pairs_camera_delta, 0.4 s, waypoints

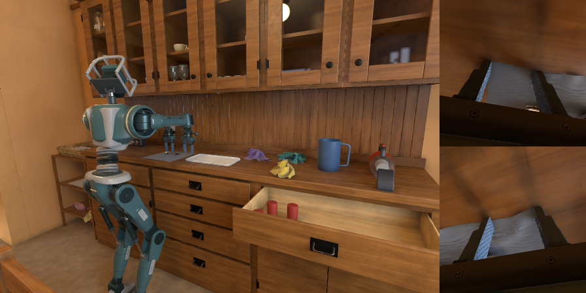R -240 44 1852, 3 98 20, 83 9 -55, 58. L -409 29 1954, 3 98 20, 83 9 -56, 58. Base. Camera 599, -3 -98 -20

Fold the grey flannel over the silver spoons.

R: position x=-3 y=+4 z=+3 rotation rx=-0.1 ry=+0.5 rz=+0.2 grip=-12 | L: position x=+4 y=+3 z=-2 rotation rx=-0.4 ry=+0.0 rz=+0.0 grip=-12 | base forward=+0 left=-1 turn_left=+0.0
